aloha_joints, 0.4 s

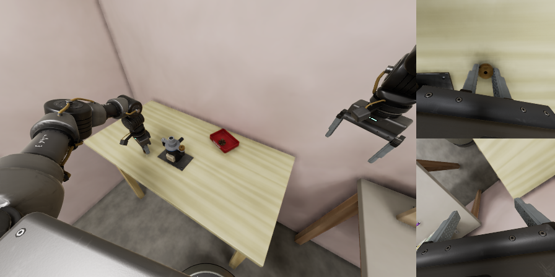R joints 131 26 -134 95 -63 34 -168, 558 -282 331, 0 0 -100, 64 77 0, 110. L joints 78 45 -105 53 -66 7 71, 567 522 18, 0 0 -100, 49 87 0, 27. Torso joints 796. Base. Camera 128 24 674, 68 21 -71, 30 -95 0
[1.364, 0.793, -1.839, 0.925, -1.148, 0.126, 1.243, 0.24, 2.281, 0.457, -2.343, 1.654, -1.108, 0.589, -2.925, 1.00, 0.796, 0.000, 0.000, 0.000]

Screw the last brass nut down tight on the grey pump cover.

[1.427, 0.824, -1.832, 1.006, -1.208, 0.109, 1.415, 0.16, 2.279, 0.459, -2.343, 1.656, -1.106, 0.585, -2.924, 1.00, 0.797, 0.000, 0.000, 0.000]
